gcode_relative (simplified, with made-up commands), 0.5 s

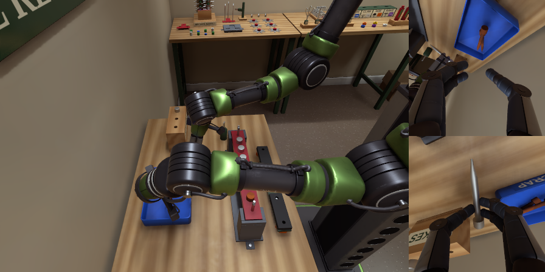R 558 -108 84, 19 3 -98, 21 98 7, 5, tips 0 -11 143, 12 11 146, -12 11 146. L 641 110 190, 14 -60 -79, 91 39 -14, 31, tips 0 25 146, 12 -24 147, -12 -23 146. Base. Camera 513 455 684, 2 -72 -69, -100 1 -3

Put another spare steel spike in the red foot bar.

T1 G91 G1 X-15.9 Y23.1 Z75.3 A-1.1 B-19.8 C6.0 S0.0
T1 M100 (thumb) 0.0 -0.5 1.5
T1 M100 (middle) 0.0 -1.0 -1.0
T2 G91 G1 X-3.2 Y-0.1 Z5.7 A0.7 B0.0 C0.0 S31.3
